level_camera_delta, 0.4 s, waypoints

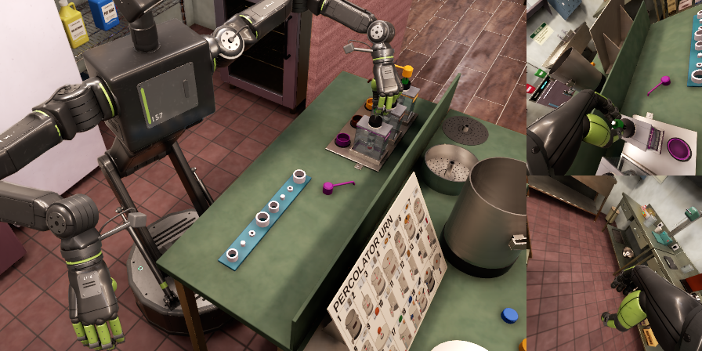R -279 801 385, 0 100 -1, 30 -1 -95, 50, tips 15 14 124, 21 79 125, 4 80 125, -12 80 122, -27 82 109. L 341 874 1101, 0 100 -1, -21 1 98, 13, tips 15 -32 124, 24 -60 125, 6 -61 125, -10 -43 56, -22 -41 51. Base. Camera 1066, -1 73 69, 100 1 0

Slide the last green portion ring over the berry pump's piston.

R500500500500500500501t500501500i500500500m500500500r500501500l500500500 L500515499500502500487t500491497i500504499m500505498r500500500l501500500 B500500500
